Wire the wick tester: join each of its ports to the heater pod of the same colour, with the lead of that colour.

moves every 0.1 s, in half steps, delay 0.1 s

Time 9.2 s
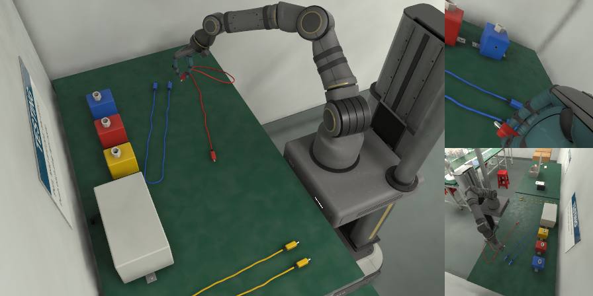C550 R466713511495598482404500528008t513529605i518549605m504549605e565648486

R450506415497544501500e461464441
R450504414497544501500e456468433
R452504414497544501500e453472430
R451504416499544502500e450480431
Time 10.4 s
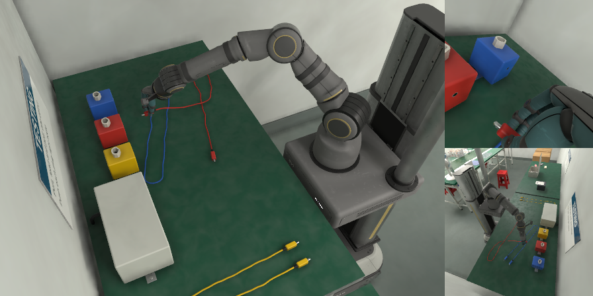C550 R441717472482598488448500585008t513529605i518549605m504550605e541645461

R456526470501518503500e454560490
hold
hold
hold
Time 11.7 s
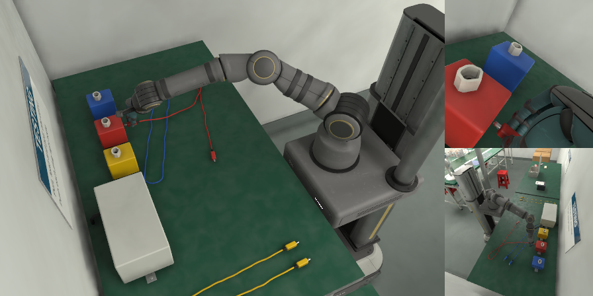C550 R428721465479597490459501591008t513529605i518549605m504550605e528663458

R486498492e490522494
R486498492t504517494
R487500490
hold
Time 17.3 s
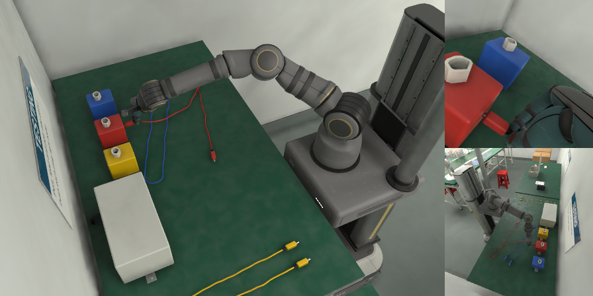C550 R431721467478597490459500591000t511534605i515547605m504543605e530662463

hold
hold
R492500493t505524489i502485493m500494497
R498500495t503510495i502494497m500502499
R498500495t502493499i501506499m500511500
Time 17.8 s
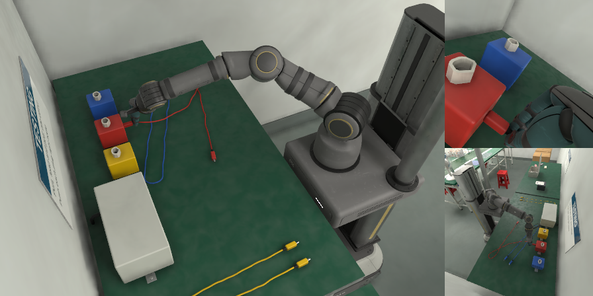C550 R431721467479597490459500591000t511534605i517547606m504543605e530663463

R496498494t502488500i499511500m500514501
R497498497t502486500i500511500m500514501
Rt501491500i500509500m500507500
Ri500503500m500502500
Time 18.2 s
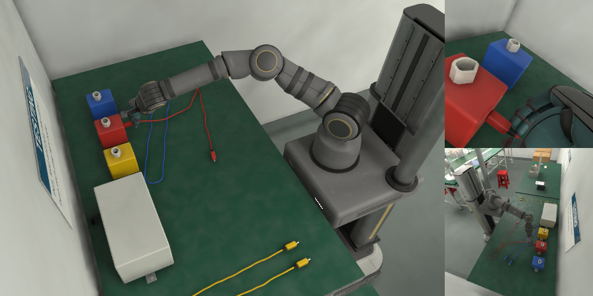C550 R431721466478597490458500591019t513524605i518556605m503556605e530662463

Ri500499500
hold
Rt499500500
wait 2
R502500501
hold
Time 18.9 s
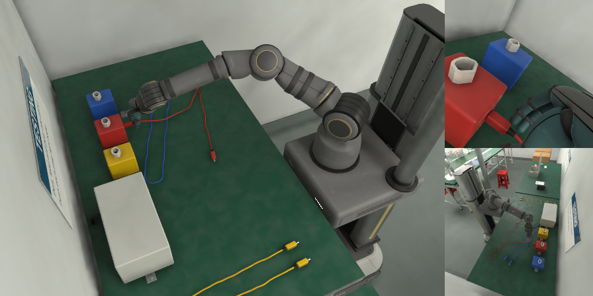C550 R431722466478597490458500591025t513520604i518558605m503558605e530662463

hold
hold
hold
R507478503
R517456505500496500500
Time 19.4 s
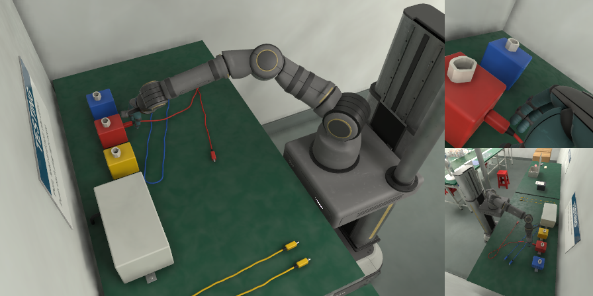C550 R431722466478597490458500591025t512520604i518558605m503558605e530662464

R538436502501480498500
R561434494501460498500
R585452480501442498500
R602474465501434496500
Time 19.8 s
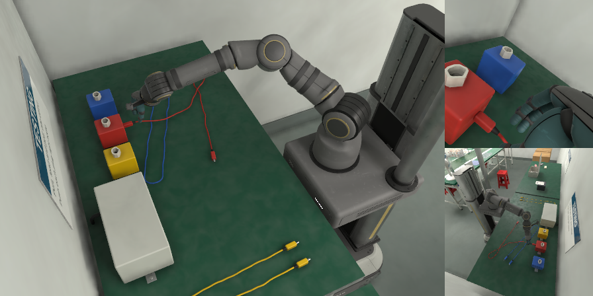C550 R436714466479597488451500587025t512520604i518558605m503558605e536655468

R613494454501430496500
R615502449501430496500
R615506449503430497500
R615508449503430497500
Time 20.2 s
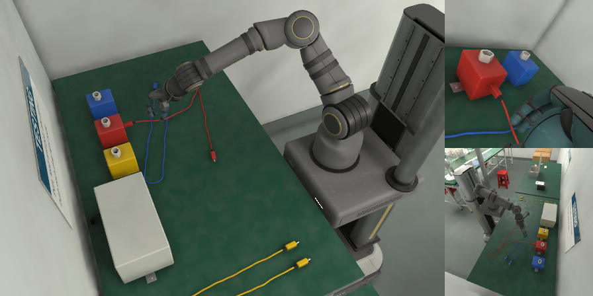C550 R453710460486598483422500563025t512520604i518558605m503558605e554643475

R615508449503430497500
R613508448501430498500e596512551
R613506448501430498500e592534562
R611508449501430498500e585554568
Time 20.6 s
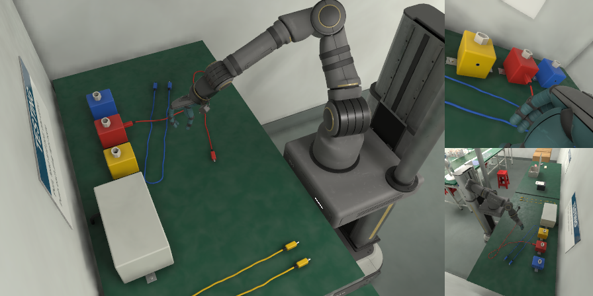C550 R472712452494598481404500528025t512520604i518558605m503558605e570640481

R602518450503430499500e570566567
R587528455502436501500
R556526466500454500500
R529514481
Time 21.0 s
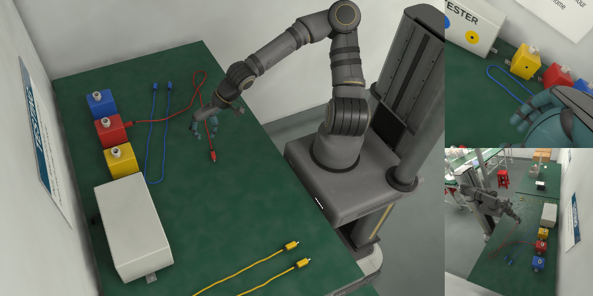C550 R490715444502598482400500490025t512520604i518558605m503558605e583648491

hold
hold
hold
hold
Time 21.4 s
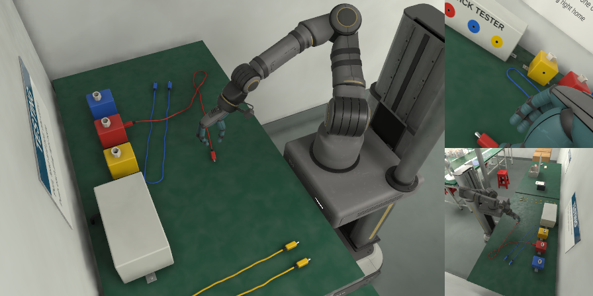C550 R494716442504598482402500480025t512520604i518558605m503558605e584652493

hold
hold
R498502499
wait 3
R498530495
R499556491
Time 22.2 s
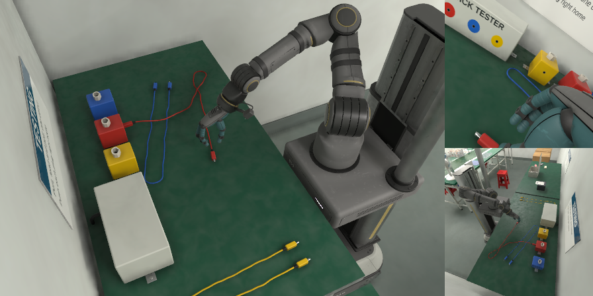C550 R494717442504598482402500480025t512520604i518558605m503558605e584652493

R500570489
R500562489e471492493
R501544492
R500528494
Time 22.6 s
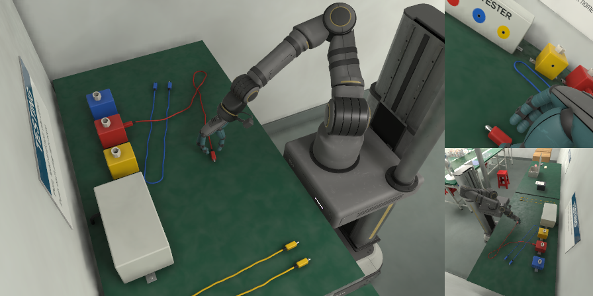C550 R494726440504598482402500480025t512520604i518558605m503558605e580650492

hold
R499506497
hold
Rt500502500i500498500m500497500
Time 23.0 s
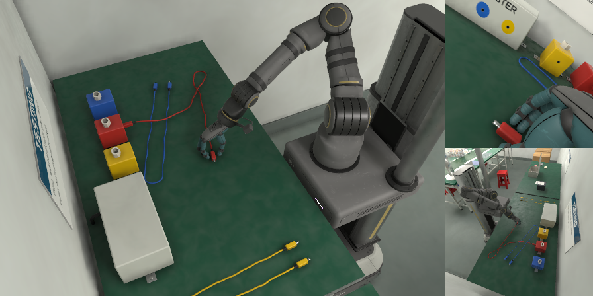C550 R494729440504598482402500480025t512520604i518558605m503558605e578650492

R500502500t500504500i500496500m500495500
hold
Rt500504500i500496500m500495500
Rt500503500i500496500m500495500
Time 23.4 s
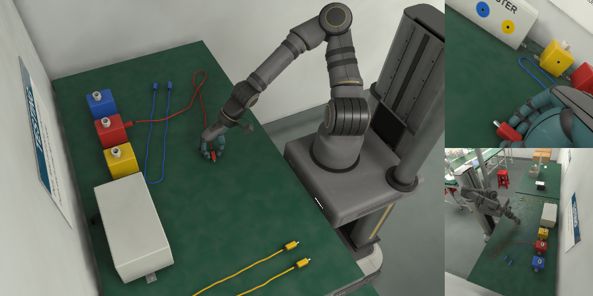C550 R494730440504598482402500480017t513524604i518554605m503554605e578650492

Rt500503500i500496500
Rt500503500i500496500m500496500
Rt500504500i500496500m500496500
Rt500499500i500498500m500499500
Rt501506498i500497498m500499499
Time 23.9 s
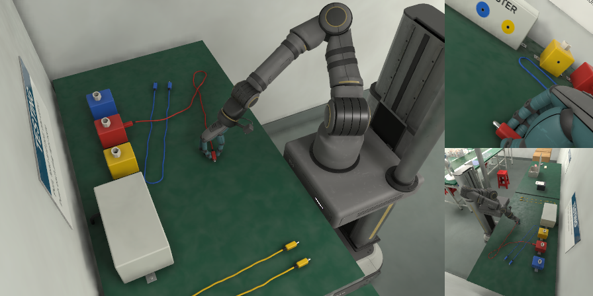C550 R494729440504598482402500480011t513526605i518550605m503549605e578650492

Rt501512496i499493497m500497498
Rt502517494i499491496m500496498
Rt501515495
Rm500495498
